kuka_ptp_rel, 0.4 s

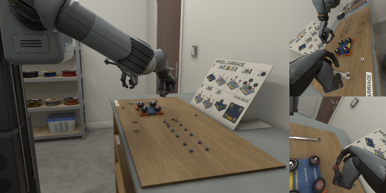R joints 59 13 -75 82 34 -55 45, 549 185 989, 0 0 -100, 73 68 0, 7, tips 17 29 108, 25 60 110, 6 45 64, -14 42 56. L joints -44 93 13 124 104 -29 -39, 390 376 998, 0 0 -100, -70 72 0, 8, tips 18 -29 108, 25 -64 109, 6 -44 75, -13 -40 67. Torso joints 808. Base. Camera 243 -835 1243, 19 95 -23, 98 -19 0

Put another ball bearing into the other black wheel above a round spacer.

R: PTP_REL {A1 -0.55, A2 -7.31, A3 -2.51, A4 -3.95, A5 -5.51, A6 -2.27, A7 7.40}
R: GRIP(0.0)
L: PTP_REL {A1 0.00, A2 0.17, A3 -0.04, A4 0.10, A5 -0.13, A6 0.13, A7 0.25}
L: GRIP(7.6)
